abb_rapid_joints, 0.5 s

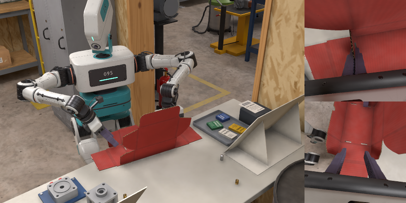R joints 107 37 -101 75 131 -75 -59, 540 -110 914, -3 54 -84, 100 5 0, 55. L joints 108 30 -108 82 103 -80 50, 550 168 836, 9 0 -100, 3 -100 1, 2. Torso joints 212. Base. Camera 1782 -432 1812, -81 34 -49, 39 92 -2
T_ROB_R: MoveAbsJ [107.1,37.3,-100.9,75.0,131.1,-75.3,-59.0], vmax, fine, tool0;
T_ROB_R: g_MoveTo 54.9;
T_ROB_L: MoveAbsJ [108.3,30.0,-108.1,81.7,103.2,-80.4,50.3], vmax, fine, tool0;
T_ROB_L: g_MoveTo 2.0;
Set_torso [211.9];
Set_base [0.0,0.0,0.0];

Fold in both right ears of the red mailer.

T_ROB_R: MoveAbsJ [98.9,23.0,-99.3,40.1,135.0,-86.7,-75.4], vmax, fine, tool0;
T_ROB_R: g_MoveTo 39.9;
T_ROB_L: MoveAbsJ [106.5,29.3,-108.8,80.3,103.2,-79.7,49.0], vmax, fine, tool0;
T_ROB_L: g_MoveTo 0.0;
Set_base [-0.1,0.0,0.0];
